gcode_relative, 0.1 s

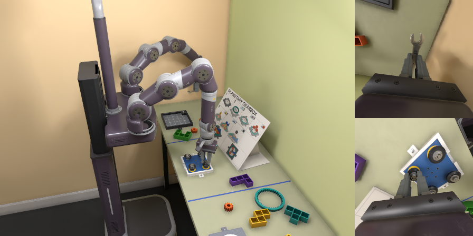R 368 -238 59, 0 0 -100, -83 55 0, 20. L 513 445 120, -1 0 -100, -6 100 0, 13. Base. Camera -23 -1350 1040, 18 83 -52, 97 -23 -2

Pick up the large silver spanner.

T1 G91 G1 X-0.6 Y0.0 Z0.8 A0.0 B0.0 C11.7 S19.8
T2 G91 G1 X0.0 Y0.0 Z0.0 A0.0 B0.0 C0.0 S0.0
